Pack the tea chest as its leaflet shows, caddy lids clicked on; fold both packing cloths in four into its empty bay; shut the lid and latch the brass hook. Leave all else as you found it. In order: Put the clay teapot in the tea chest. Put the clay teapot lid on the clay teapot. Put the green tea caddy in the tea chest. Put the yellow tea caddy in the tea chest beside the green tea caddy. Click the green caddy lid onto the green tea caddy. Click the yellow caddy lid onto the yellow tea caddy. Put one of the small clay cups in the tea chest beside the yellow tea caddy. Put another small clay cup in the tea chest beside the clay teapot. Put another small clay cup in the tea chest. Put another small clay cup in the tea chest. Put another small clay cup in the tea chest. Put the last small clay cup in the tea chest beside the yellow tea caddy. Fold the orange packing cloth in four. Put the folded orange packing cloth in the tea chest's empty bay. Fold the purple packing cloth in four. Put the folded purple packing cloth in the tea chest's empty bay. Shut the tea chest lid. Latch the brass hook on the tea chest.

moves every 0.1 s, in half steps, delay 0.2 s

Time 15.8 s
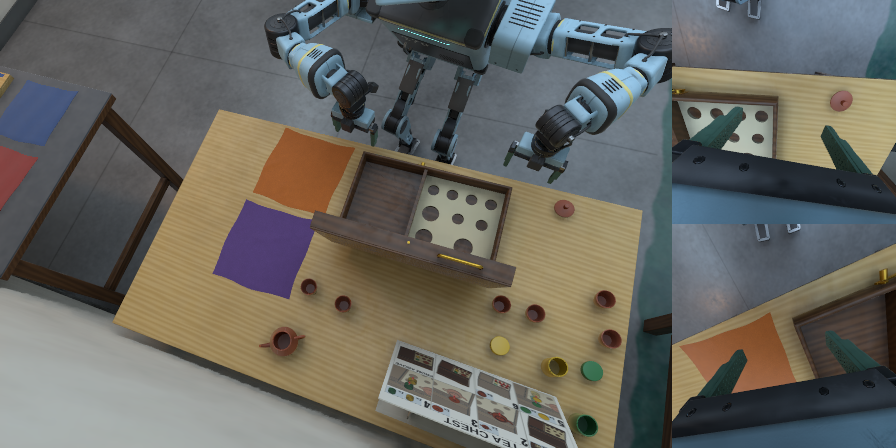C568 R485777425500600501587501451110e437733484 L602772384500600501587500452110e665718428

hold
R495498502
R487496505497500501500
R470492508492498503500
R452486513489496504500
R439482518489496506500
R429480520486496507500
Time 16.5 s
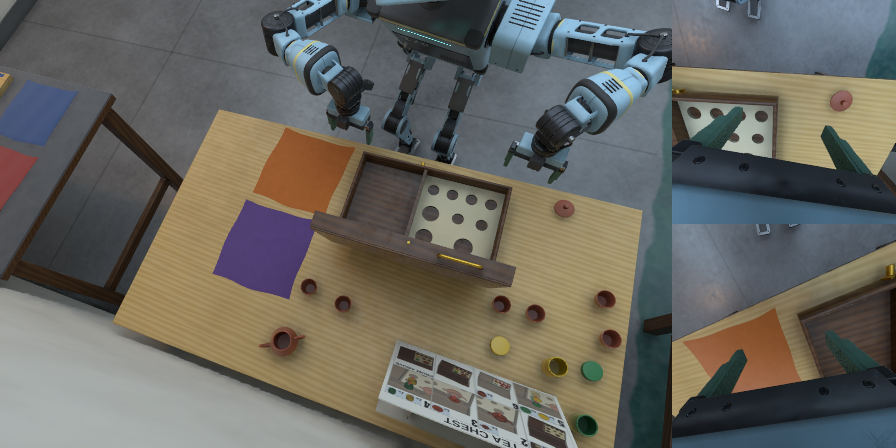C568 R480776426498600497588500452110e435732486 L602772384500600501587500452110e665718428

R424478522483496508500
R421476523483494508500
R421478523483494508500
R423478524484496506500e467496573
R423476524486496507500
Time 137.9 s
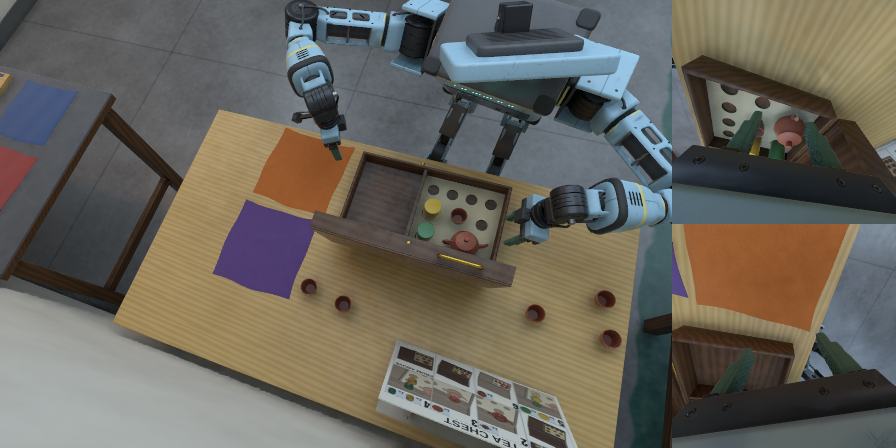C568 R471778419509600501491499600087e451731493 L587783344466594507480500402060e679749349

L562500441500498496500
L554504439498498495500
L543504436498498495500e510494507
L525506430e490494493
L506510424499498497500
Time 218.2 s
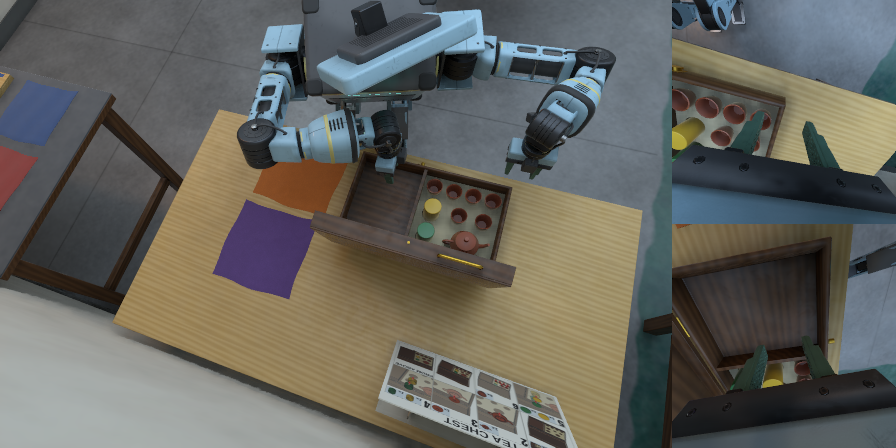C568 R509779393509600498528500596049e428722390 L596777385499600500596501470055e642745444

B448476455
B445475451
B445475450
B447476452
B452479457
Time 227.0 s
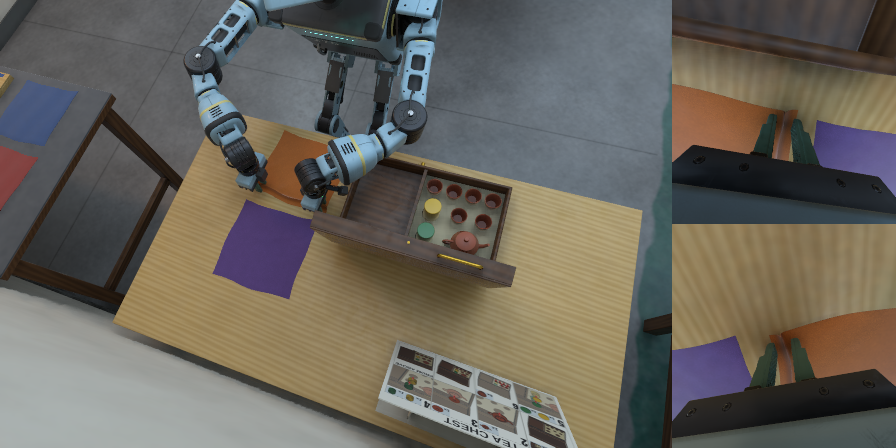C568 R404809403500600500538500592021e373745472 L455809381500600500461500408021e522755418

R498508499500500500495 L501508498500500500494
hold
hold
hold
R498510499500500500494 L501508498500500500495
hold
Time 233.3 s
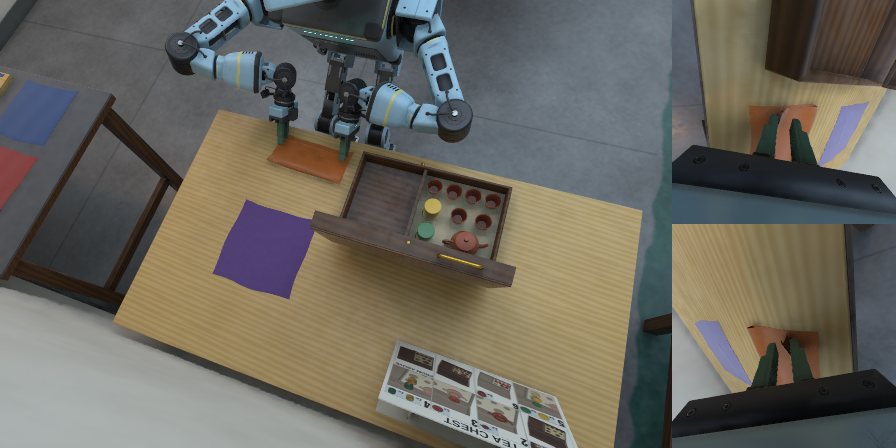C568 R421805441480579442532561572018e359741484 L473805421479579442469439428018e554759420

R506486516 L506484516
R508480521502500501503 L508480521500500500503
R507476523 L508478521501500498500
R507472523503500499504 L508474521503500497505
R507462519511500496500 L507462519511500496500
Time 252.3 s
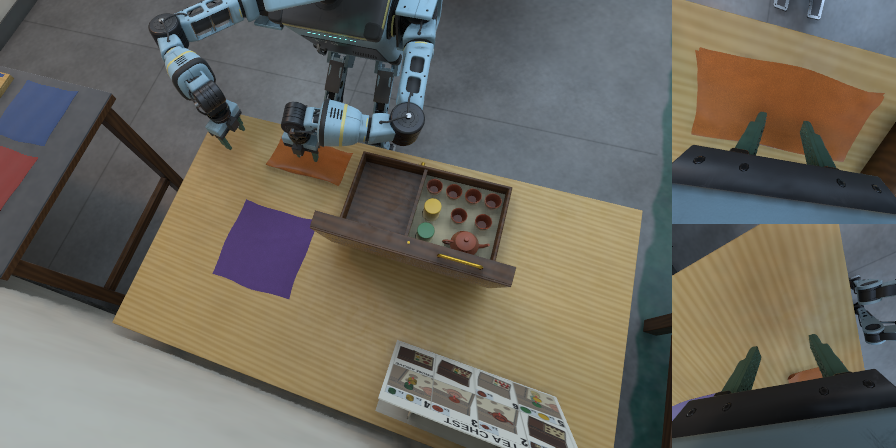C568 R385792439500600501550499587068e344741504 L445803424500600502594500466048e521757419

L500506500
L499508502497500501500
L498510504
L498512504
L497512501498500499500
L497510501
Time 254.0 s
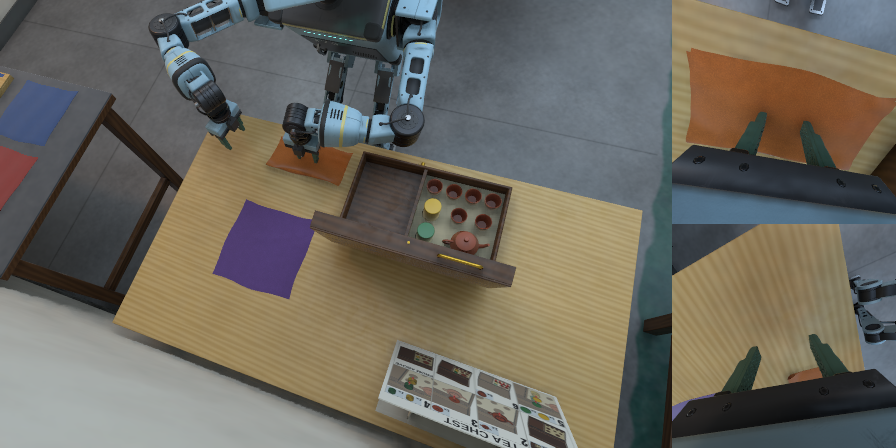C568 R385792439500600501550499587068e344741504 L444808425499600499594500466048e521760419

L500506500
L500506500
L500506500500500500497
hold
hold
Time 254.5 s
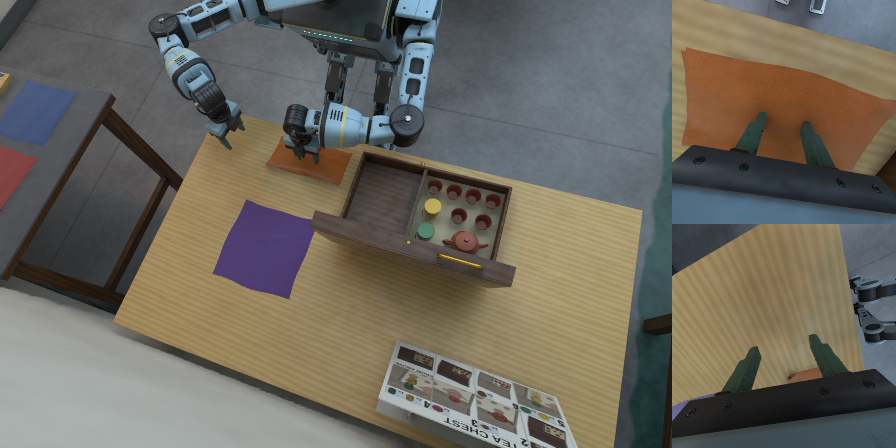C568 R385792439500600501550499587068e344741504 L444809425499600499594500466048e521760419

hold
hold
L500506500500500500495
hold
hold
hold
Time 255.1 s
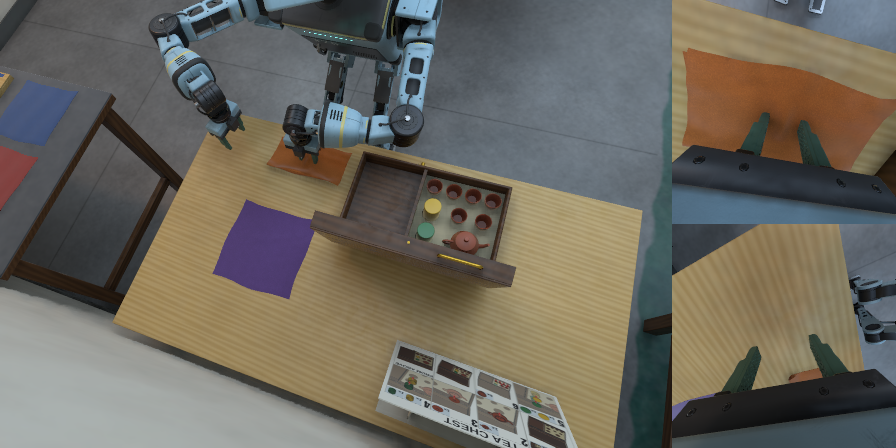C568 R385792439500600501550499587068e344741504 L444809425500600499594500466040e521760419

L500506500502500501494
hold
hold
hold
L500506500500500500494
hold
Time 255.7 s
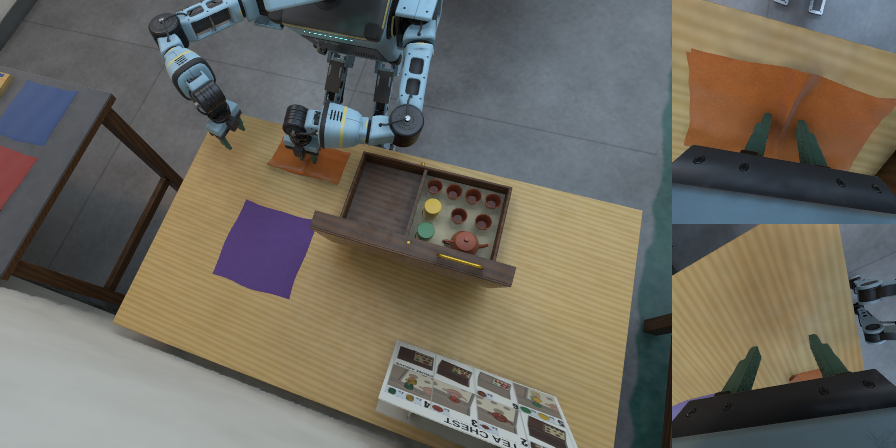C568 R385792439500600501550499587068e344741504 L444809425500600499594500466034e521760419

hold
hold
L498506499499500502494
hold
hold
hold
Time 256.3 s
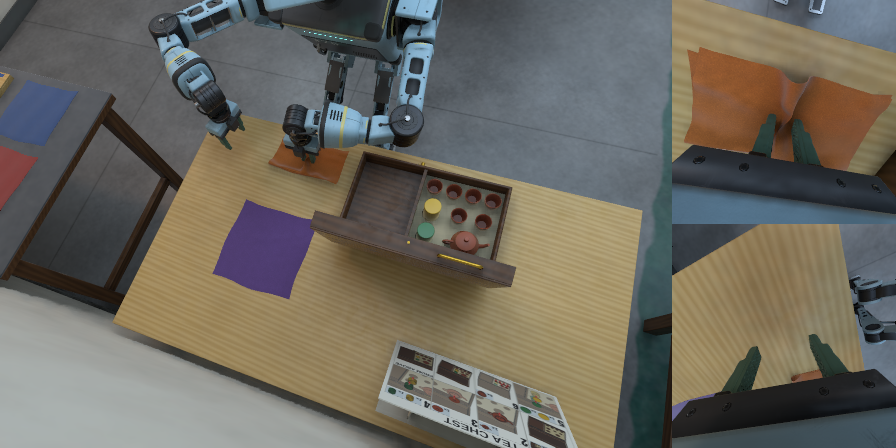C568 R385792439500600501550499587068e344741504 L444809424500600499594500466023e521760419

L500506500500500500495
hold
hold
hold
L500508500502500501494
L500506500
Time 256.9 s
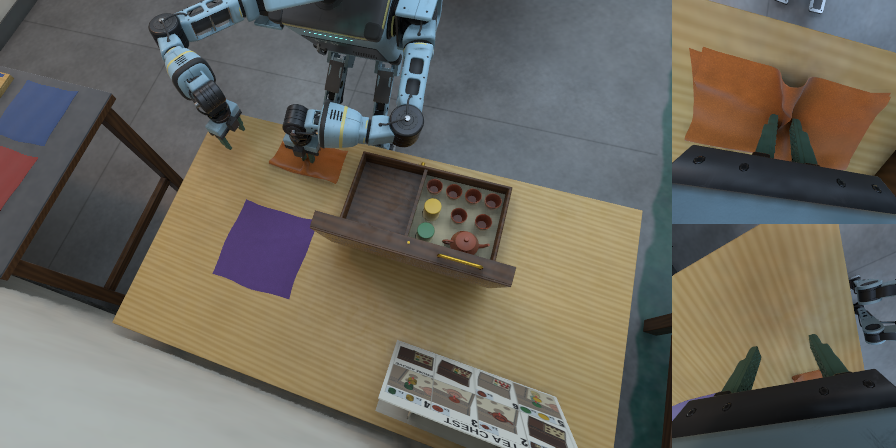C568 R385792439500600501550499587068e344741504 L444809424500600499594500466018e521760419

hold
hold
L499506502500500500495
hold
hold
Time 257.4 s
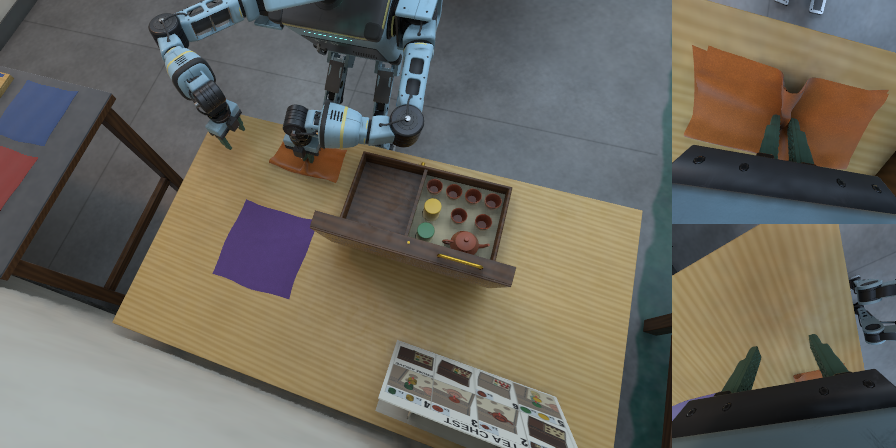C568 R385792439500600501550499587068e344741504 L444809424500600499594500466007e521761419

hold
L500508500500500500495
L500506500
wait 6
L500500500
L501496498
L501488498
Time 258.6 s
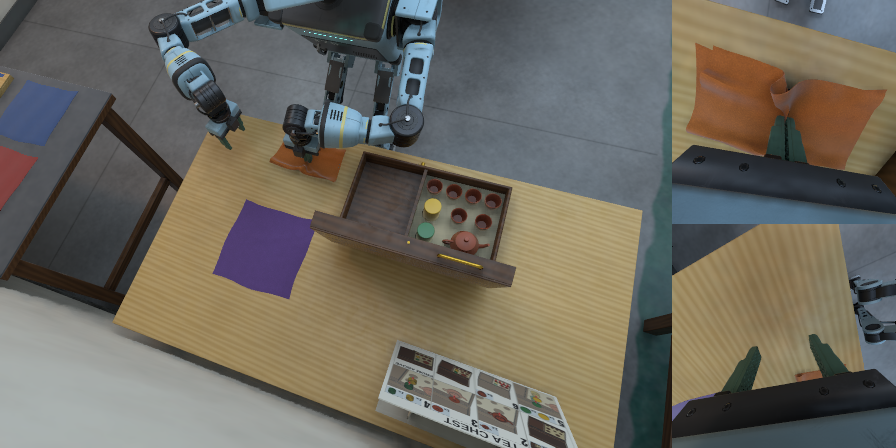C568 R385792439500600501550499587068e344741504 L444809424499600499594500466002e521761419

L503478499
L503470499
L501466498
L500466500
L500466500
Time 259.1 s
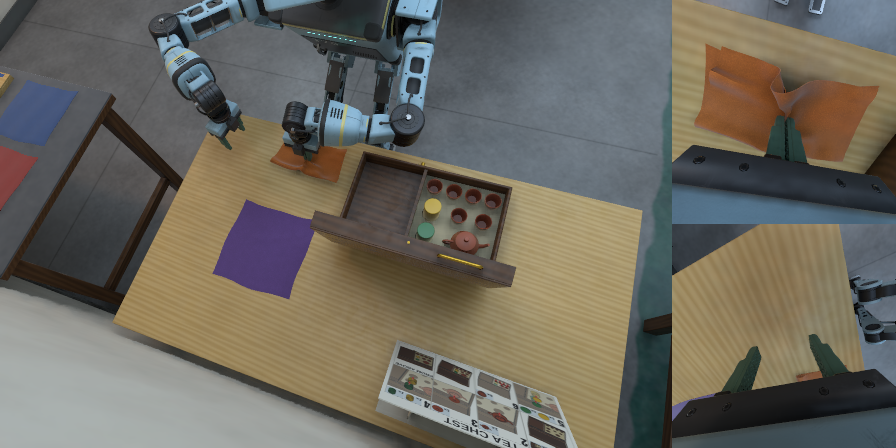C568 R385792439500600501550499587068e344741504 L444805424500600499594500466002e521758419

L501466498
L501464498
L501464498
L501466498e496464498
L501466498e501452498
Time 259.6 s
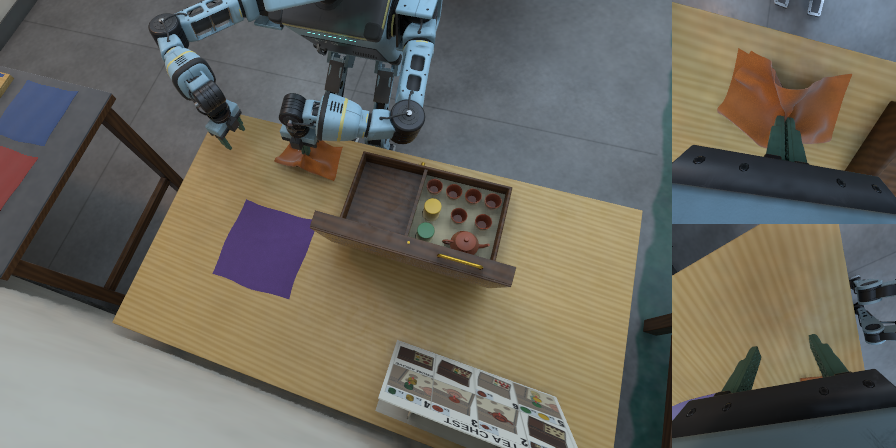C568 R385792439500600501550499587068e344741504 L444795424499600499594500466002e520754419

L501466498e503462499
L501466498e500474500
L501466498e497470501
L500466500e504458502
L500466500e501462503
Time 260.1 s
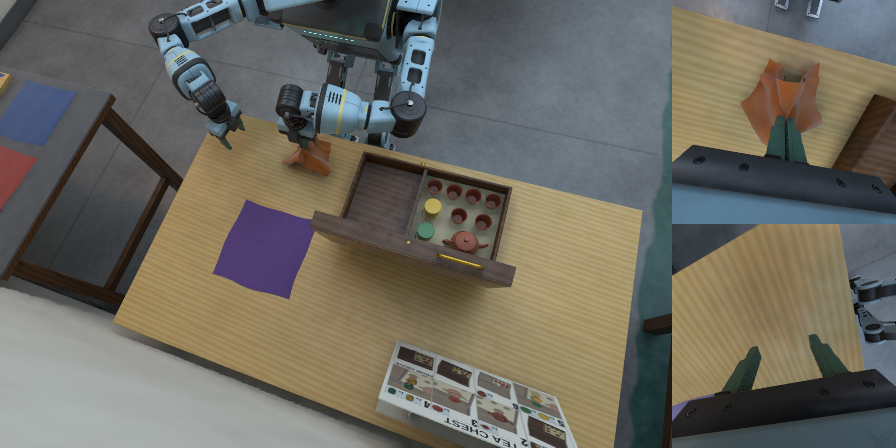C568 R385792439500600501550499587068e344741504 L445786423500600499594500467002e520745418

L501468498501500498500
L501474498
L500482500
L500488500
hold
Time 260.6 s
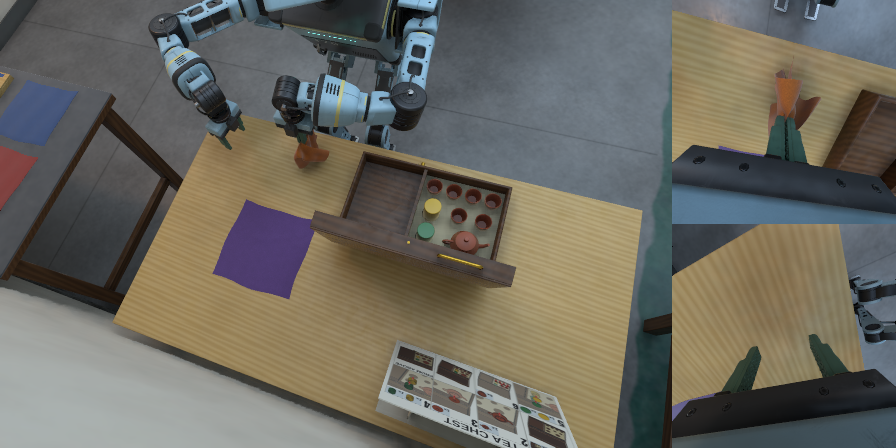C568 R385792439500600501550499587068e344741504 L445777423500600499594500467002e520737419

hold
L500500500
hold
hold
hold
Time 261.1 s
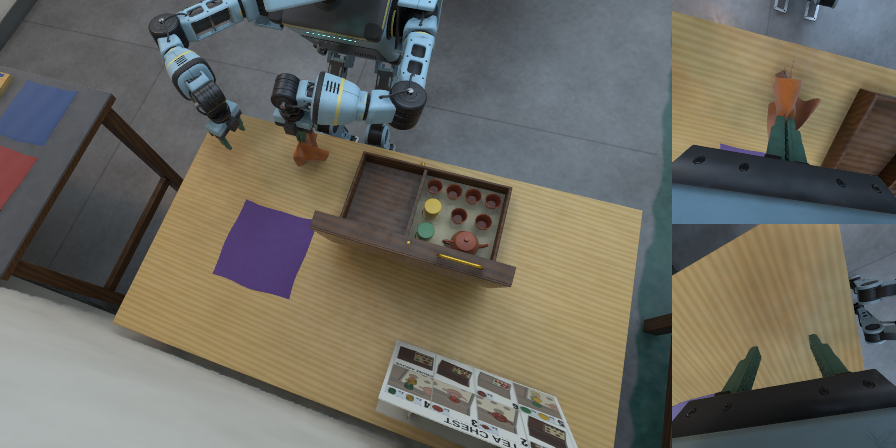C568 R385792439500600501550499587068e344741504 L445775423500600499594500467002e520736419

hold
hold
hold
hold
hold
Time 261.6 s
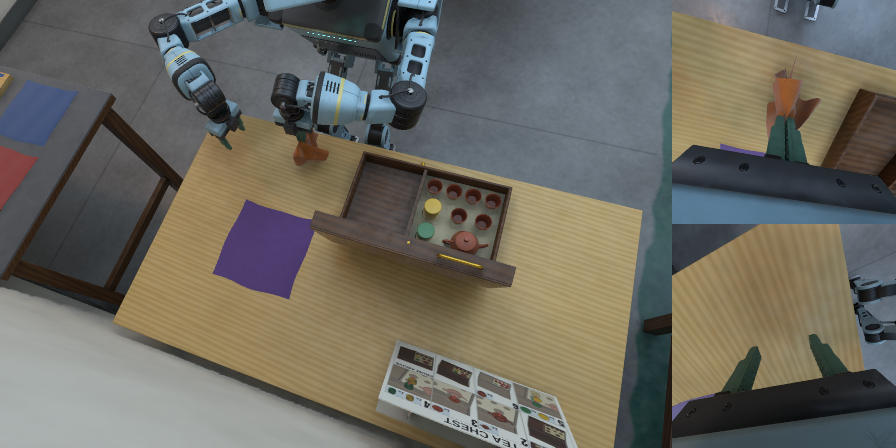C568 R385792439500600501550499587068e344741504 L445775423500600499594500467002e520736419

hold
hold
hold
hold
hold
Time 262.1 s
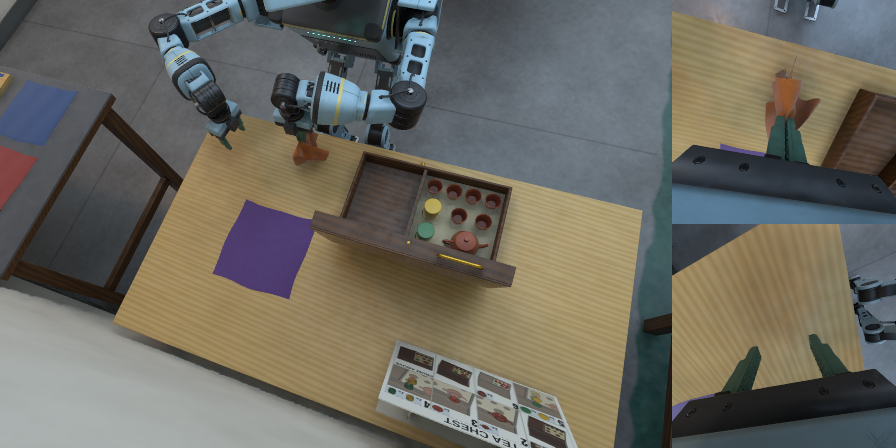C568 R385792439500600501550499587068e344741504 L445775423500600499594500467002e520736419

hold
L499500493
L499500484501500503500
L497500472
L497500463501502503500
L495500454501502503500
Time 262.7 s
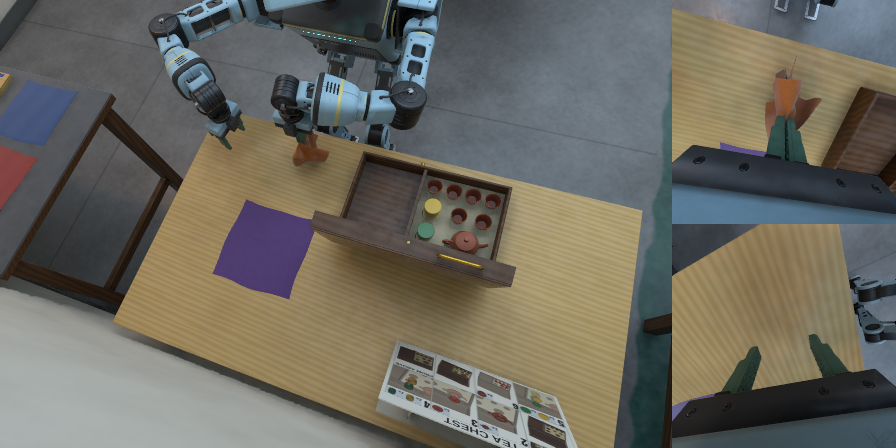C568 R385792439500600501550499587068e344741504 L444775421500600500594500467002e520736419

L495498449503500503500
L495498447502500505500
L497500448500500504500
L503504451500500504500
L507506457502500505500
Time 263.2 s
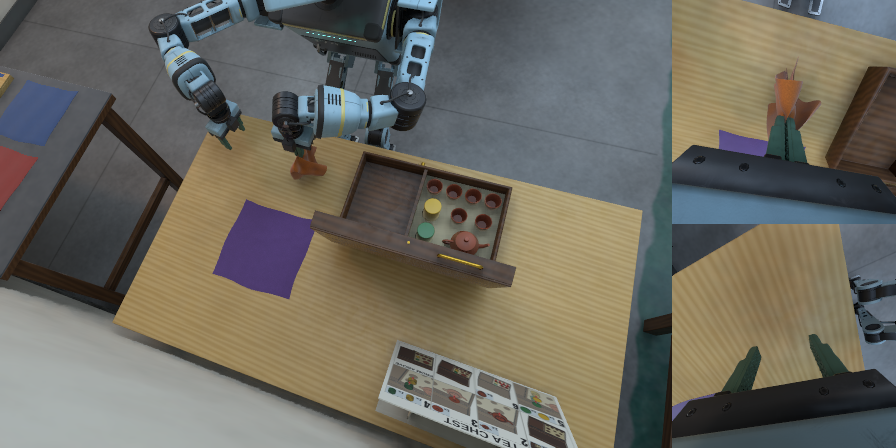C568 R385792439500600501550499587068e344741504 L443775409496600502594504466002e520737419

L514508460501500507500e521502497
L521510463501500507500
L524510467503500508500
L525512470504500506500
L526514472502500505500
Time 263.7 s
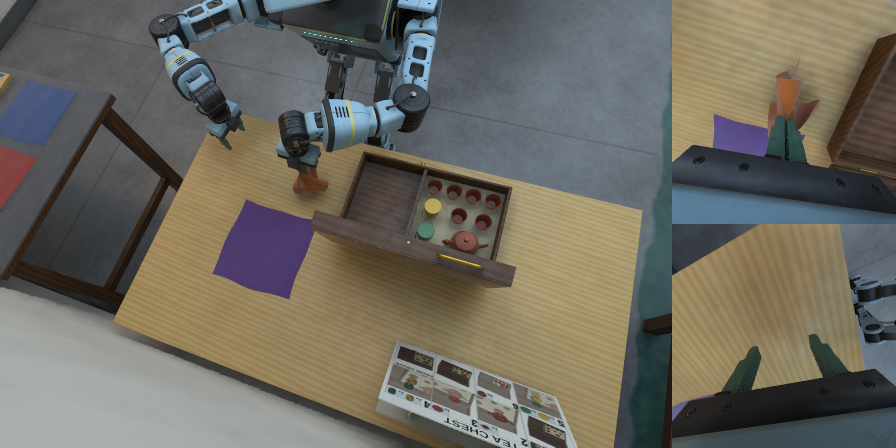C568 R385792439500600501550499587068e344741504 L446777397492600503594509466002e523738418

L527514475502500505500
L528516482502500505500
L529520485502500505500
L528522486502500505500
L529522489502500505500
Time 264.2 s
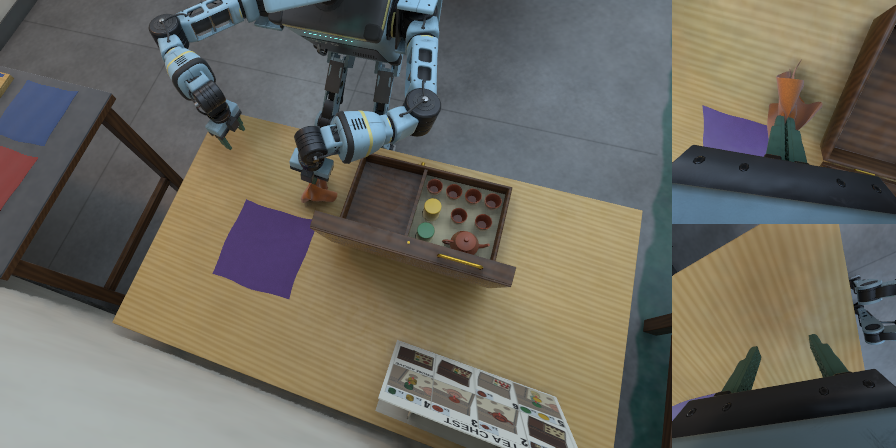C568 R385792439501600501550499587068e344741504 L454781389486599505593515466002e530742417

L531522490502500505500
L530520487502500505500
L529520489502500505500
L529520489502500505500e533510504
L531518490502500505500e533506504
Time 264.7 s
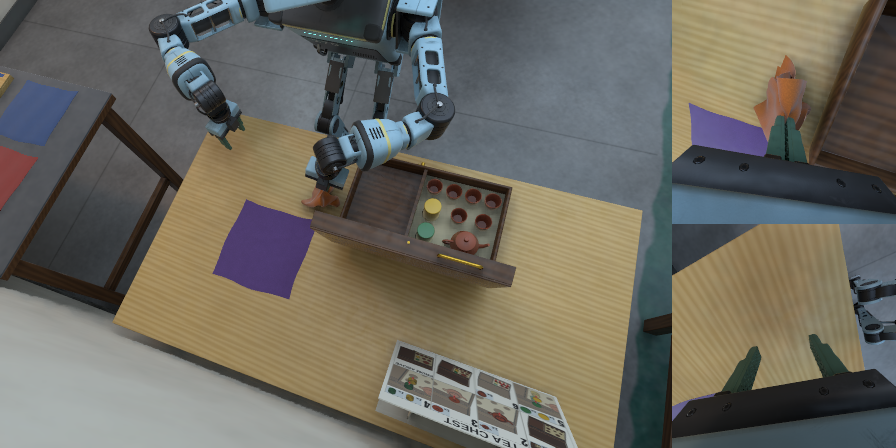C568 R385792439501600501550499587068e344741504 L462787386481598507592520466002e539748417

L531516490
L532512488
L533506486
L532506488
L532504488
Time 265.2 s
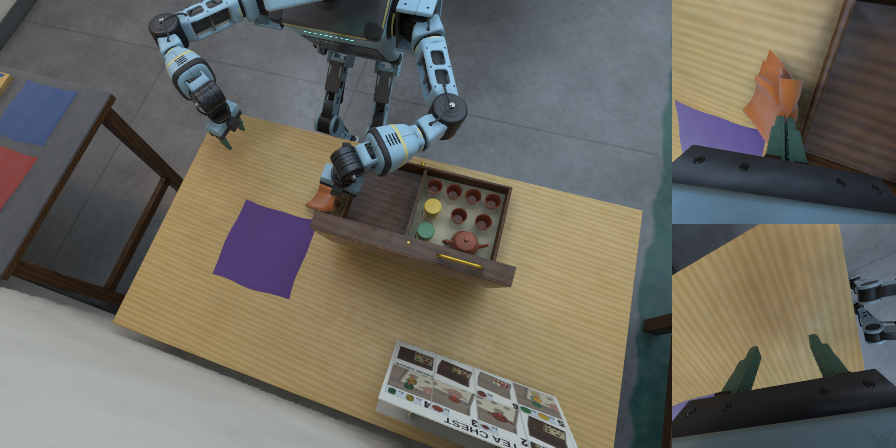C568 R385792439501600501550499587068e344741504 L469791384478597508591524466002e548750418

L532504488
L534506487
L534508489
L532510488
L529514489
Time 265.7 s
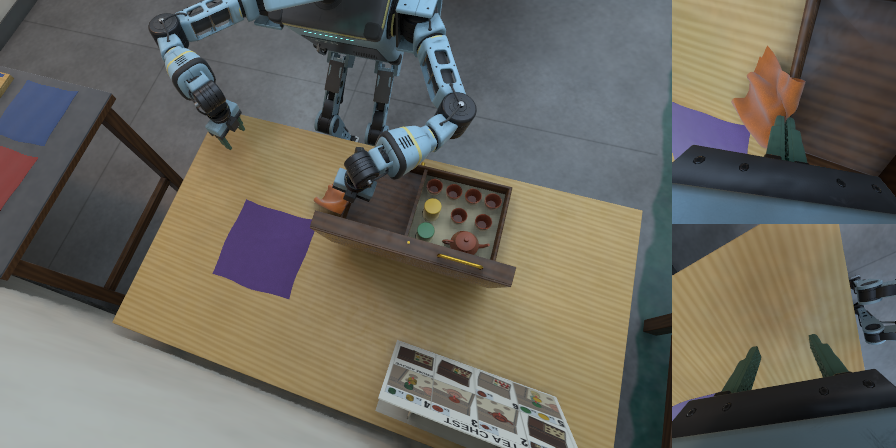C568 R385792439501600501550499587068e344741504 L479793380477597508591524466002e554751419

L529516489
L529516489
L529514489499500502500
L529514489
L529514489e519502507
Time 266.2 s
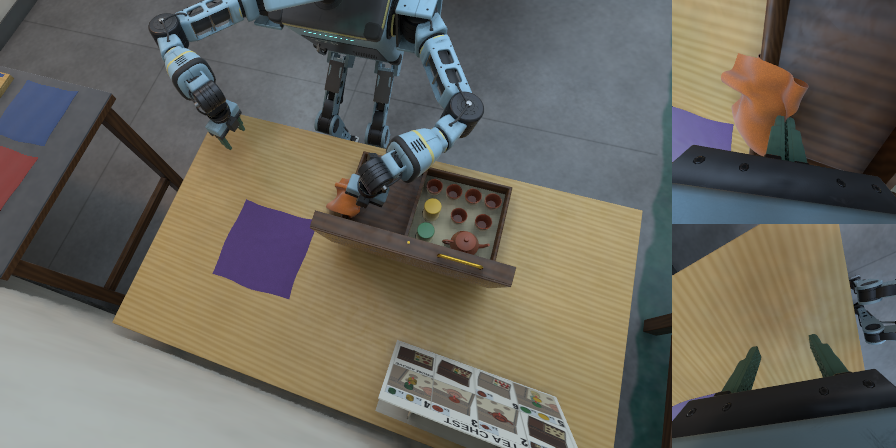C568 R385792439501600501550499587068e344741504 L488797377478597509591524466002e559753420

L532514488e519500507
L532512488501500498500e514496504
L532512488e515500507
L532508488499500497500
L534510489
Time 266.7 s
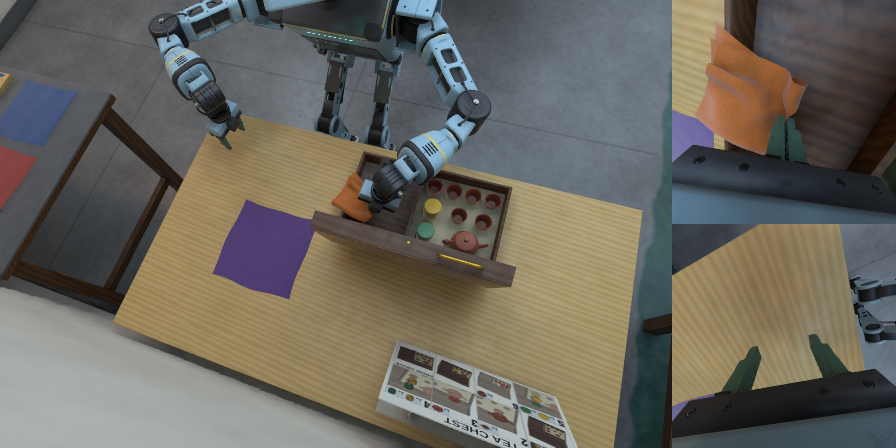C568 R385792439500600501550499587068e344741504 L496800374477597509591524467002e564754422

L532510488
L532510488498500499500
L532508488499500497500
L529508489
L526508492
